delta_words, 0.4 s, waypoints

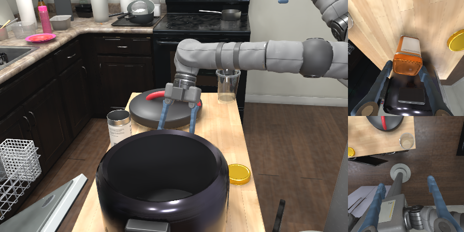R 381 203 1265, 0 100 0, 3 0 100, 124. L -15 520 801, -21 87 -46, 91 0 -42, 80. Camera 1543, -1 48 88, 100 3 0

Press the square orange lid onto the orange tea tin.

R right 0 L down 6 open 25
